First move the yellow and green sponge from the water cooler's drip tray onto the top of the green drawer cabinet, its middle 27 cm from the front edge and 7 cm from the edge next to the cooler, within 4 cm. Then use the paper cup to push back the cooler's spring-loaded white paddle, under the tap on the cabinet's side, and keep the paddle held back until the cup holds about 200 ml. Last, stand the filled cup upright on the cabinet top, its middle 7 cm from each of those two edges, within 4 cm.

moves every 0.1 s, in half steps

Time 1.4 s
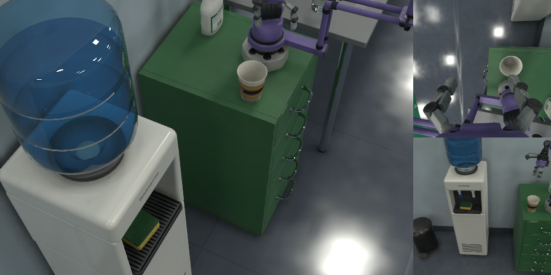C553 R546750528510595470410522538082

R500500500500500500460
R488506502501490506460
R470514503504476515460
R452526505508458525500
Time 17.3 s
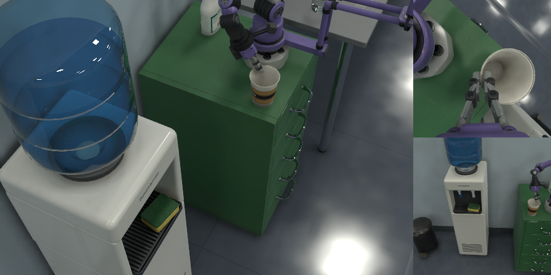C553 R539808548544590500525489404004

hold
R498502500502500502516
hold
hold
hold
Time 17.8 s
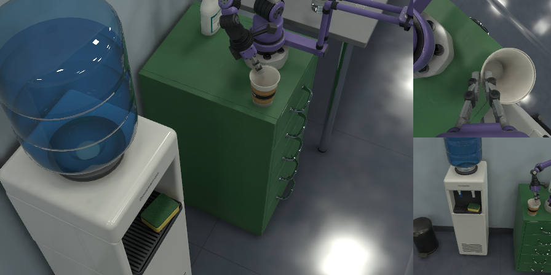C553 R539808548543590501525489404007

R500502498500500500500
hold
R500500500
hold
hold
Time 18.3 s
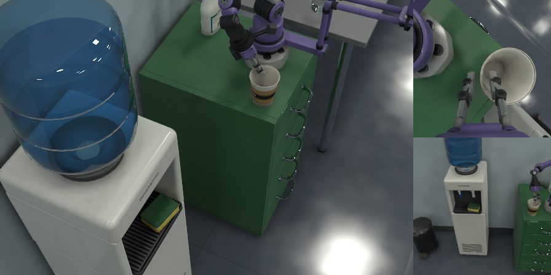C553 R539808548543590501525489404022

R505474503500498498500
R504450499
R480448475499510508500
R457458446497524519500
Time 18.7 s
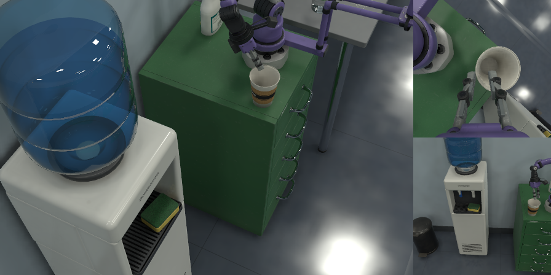C553 R537799544539592499521490403022

R455476420491528522500
R463492403489528522500
R470500395487526520500
R473500393483524519500
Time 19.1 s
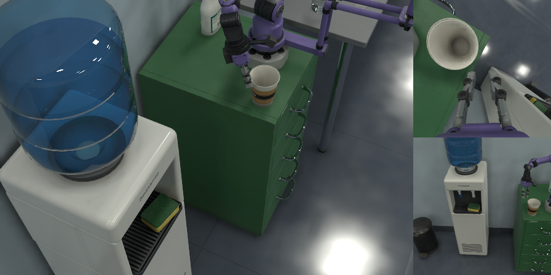C553 R529797523523596485503484401022

R475500393479524520500
R477500390476526518500
R475498391474528514500
R471498393472528513500
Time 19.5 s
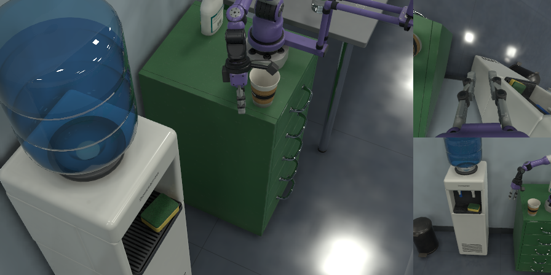C553 R523797500507594467487468406022

R473502393470526513500
R475506393467524511500
R477512392465522510500
R479518394463522510500
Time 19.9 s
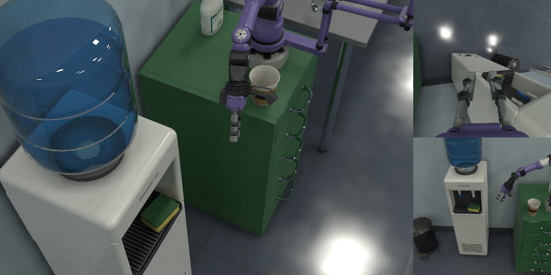C553 R518799476493584447475447419022

R482524396463520510500
R482530398461520510500
R483538402461520510500
R484546407461518512500
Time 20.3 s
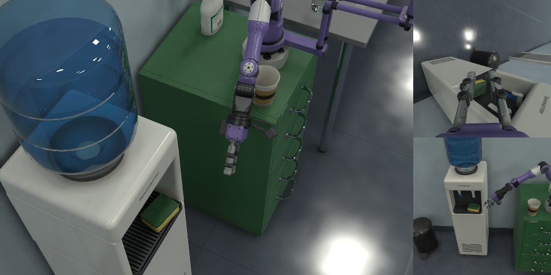C553 R514807454478566429469426441022

R481560416461518512500
R477570429463520510500
R470580450471524507500
R457586470478528503500
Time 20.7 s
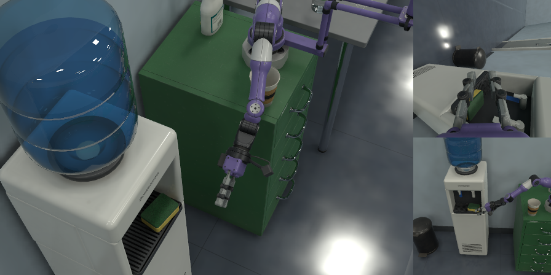C553 R508823440461547421467413464022

R439580483479534497500
R426570493478538491500
R426554505478538489500
R434540516482534489500
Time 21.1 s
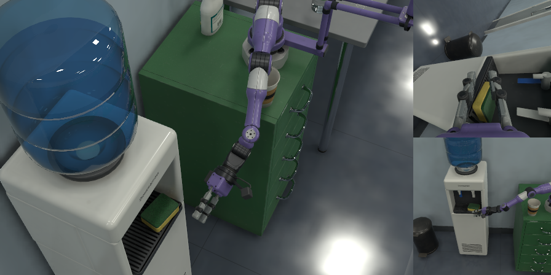C553 R493837440443538427455412489022

R450526518488526490500
R466518515493518493500
R481510511
hold
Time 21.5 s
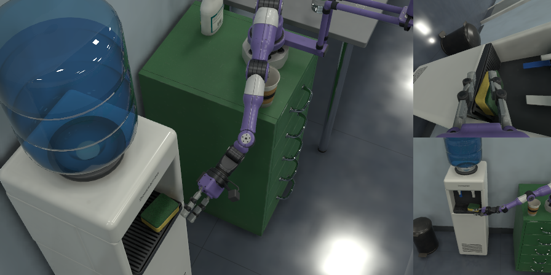C553 R486840443437538432450413498022

hold
hold
R481500507500504498500
R462502516500508498500
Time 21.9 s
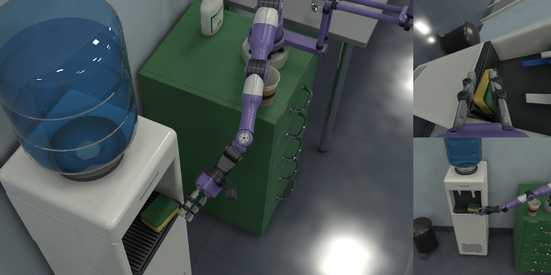C553 R483840444436538433449414499022

R462504518500508498500
R472506516502508500500
R478508518502508500500
R485512519500506500500
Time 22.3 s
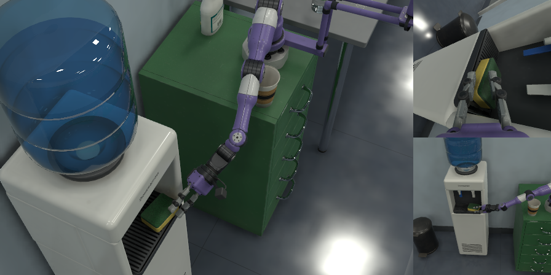C553 R478842448433539437449414501022

R492508511500504500500
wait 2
R502500500500500500490
R502500500500500500490
R500500500500500500490
